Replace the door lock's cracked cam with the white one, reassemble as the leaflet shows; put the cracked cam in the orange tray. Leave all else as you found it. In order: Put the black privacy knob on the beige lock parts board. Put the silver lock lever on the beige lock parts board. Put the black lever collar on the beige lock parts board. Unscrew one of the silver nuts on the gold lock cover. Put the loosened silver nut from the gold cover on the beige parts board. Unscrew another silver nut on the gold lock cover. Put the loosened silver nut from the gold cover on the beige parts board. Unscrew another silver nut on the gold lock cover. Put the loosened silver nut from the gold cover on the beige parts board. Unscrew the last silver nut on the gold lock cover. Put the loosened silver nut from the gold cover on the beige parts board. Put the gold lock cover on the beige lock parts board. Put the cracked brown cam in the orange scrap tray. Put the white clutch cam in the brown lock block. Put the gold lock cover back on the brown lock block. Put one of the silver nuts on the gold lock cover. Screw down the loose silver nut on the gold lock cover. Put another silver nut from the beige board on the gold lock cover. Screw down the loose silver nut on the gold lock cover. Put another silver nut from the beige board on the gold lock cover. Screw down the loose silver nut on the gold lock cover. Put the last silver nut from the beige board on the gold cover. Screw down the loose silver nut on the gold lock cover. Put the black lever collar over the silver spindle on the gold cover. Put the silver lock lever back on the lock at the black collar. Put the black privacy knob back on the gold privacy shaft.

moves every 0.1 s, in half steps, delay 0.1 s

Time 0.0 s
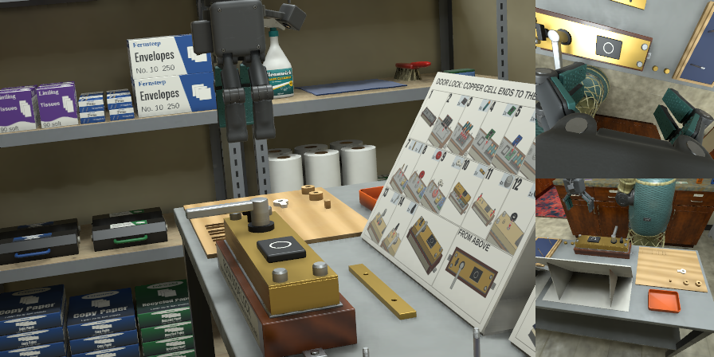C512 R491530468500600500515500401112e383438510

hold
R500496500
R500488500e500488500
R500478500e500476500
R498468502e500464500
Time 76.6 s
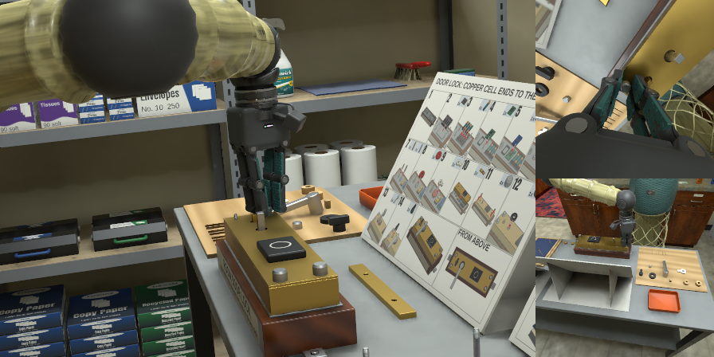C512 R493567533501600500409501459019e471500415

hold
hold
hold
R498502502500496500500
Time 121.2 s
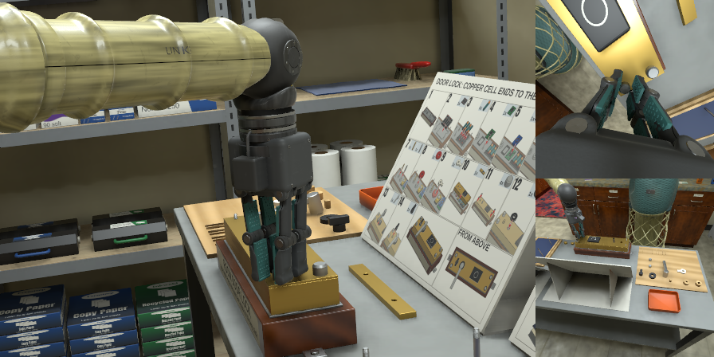C512 R498567458501600499561499421020e423501366

R498498502500602498500
R498500500500602500500
R500500500502600500500
R500500502500600498500e500502500
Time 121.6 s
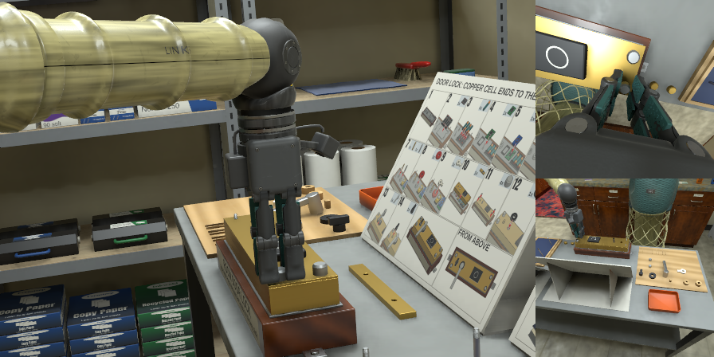C512 R498567459501600499499499400020e422501365

R498498502500602500500
R498498502500602500500
R500498500500602500500e500502500
R500500500500602500500
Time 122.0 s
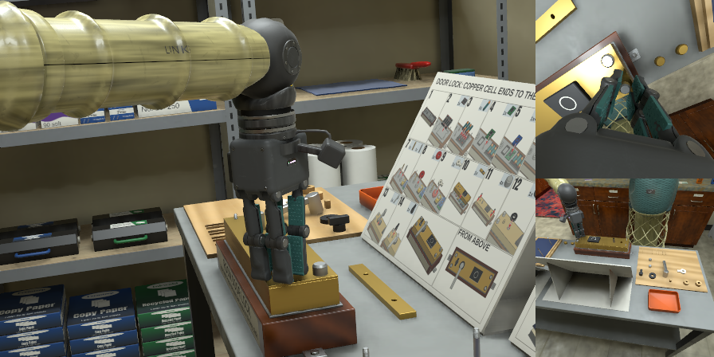C512 R498567459501600499430500429020e422501366

R500500500500602498500
R500498502500602498500
R498498502500600500500e502504502
R498500502500574500500
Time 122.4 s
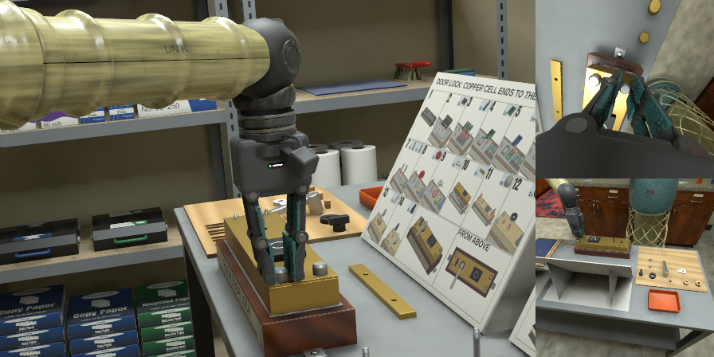C512 R498566459501600499400501497020e423501366

R500502500500534500481
hold
R498498502
hold
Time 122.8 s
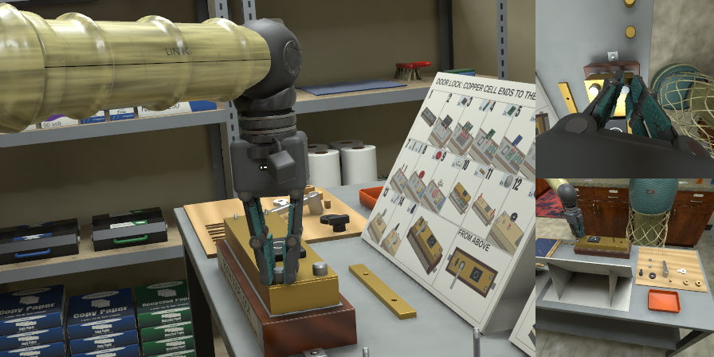C512 R498567458501600499401501512014e422501366

hold
R500498502500474500500
R500498502500432500500
R500498502500406500500
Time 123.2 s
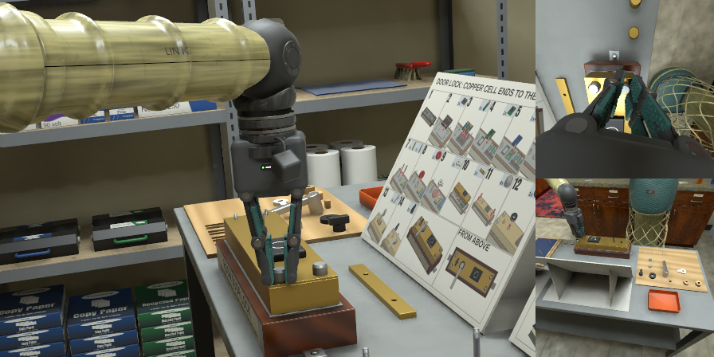C512 R498567458501600499402501479014e422501366

R500498502500398500500e500504500
R500498502500398500500
R500498502500398500500
R500498502500398500500e500504500
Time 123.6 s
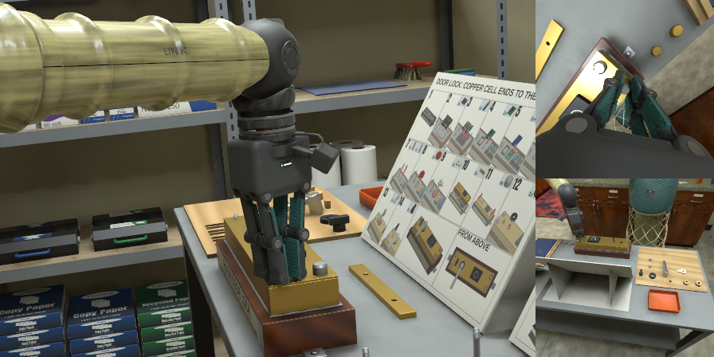C512 R498567459501600499444500417014e422501365

R500498502500398502500
R500498502498398502500
R500498502498398500500
R500498502500398500500e500504500
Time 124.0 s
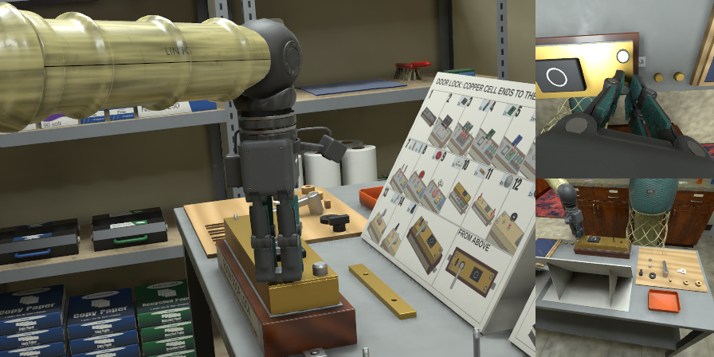C512 R498567459501600499507499400014e422500366

R500498502500398500500
R500498502500398500500
R500498502500398500500e500502500
R500498502500398500500
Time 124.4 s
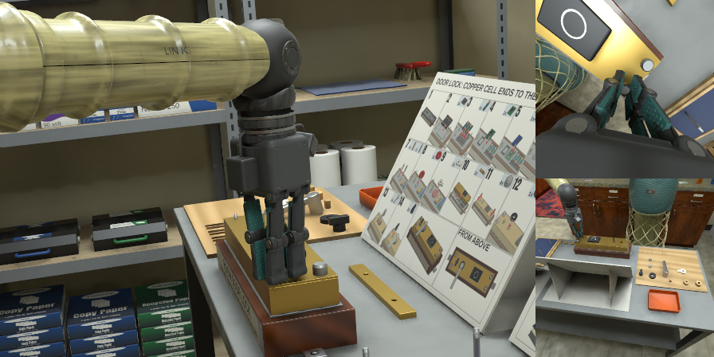C512 R498567459501600499580499441014e422501365

R500498502500398500500
R500498502500398500500
R500498502498398500500e500506498
R500498502498398500500
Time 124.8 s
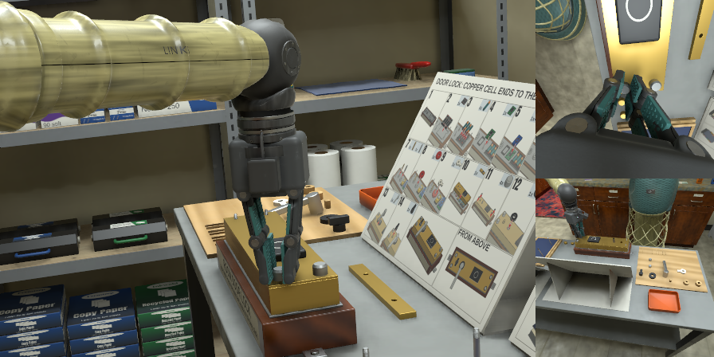C512 R498567459501600499600499503014e422501365

R500498502500398500500
R500498502500398500500
R500498502500398500500e500504500
R500498502498398500500
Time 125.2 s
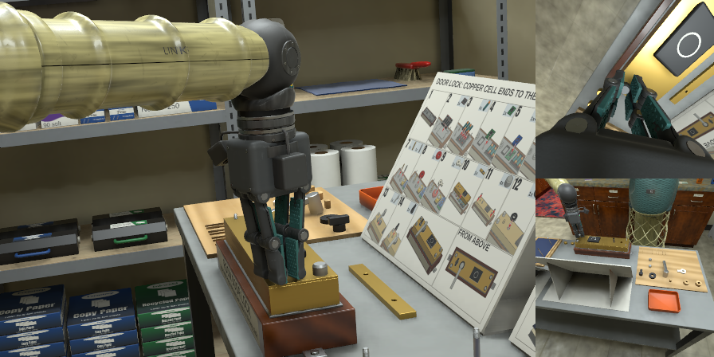C512 R498567459501600499563500578014e422501365

R500498502498398500500
R500498502500398500500
R500498502500398500500e500506500
R500498502500398500500
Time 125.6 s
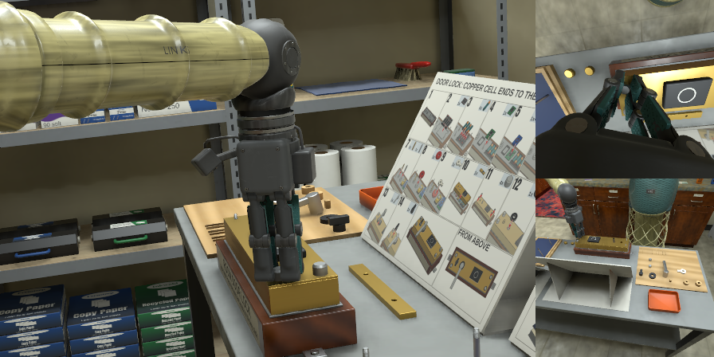C512 R498567458501600499491501600014e422501365

R500498502500406500500
R500498502500440500500
hold
hold
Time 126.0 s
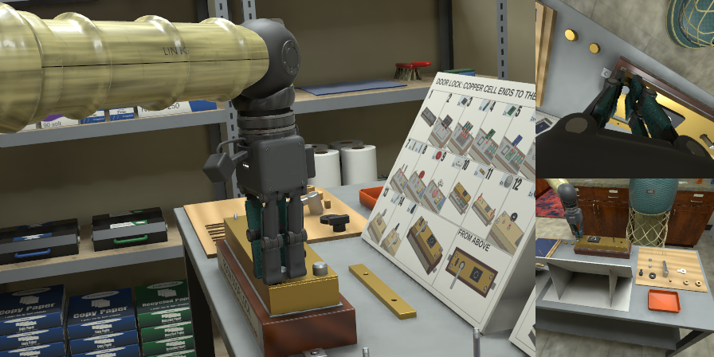C512 R498567458501600499456501590014e422501365

hold
R500498502500502500515
R500498502500512500506
R500498502500546500500
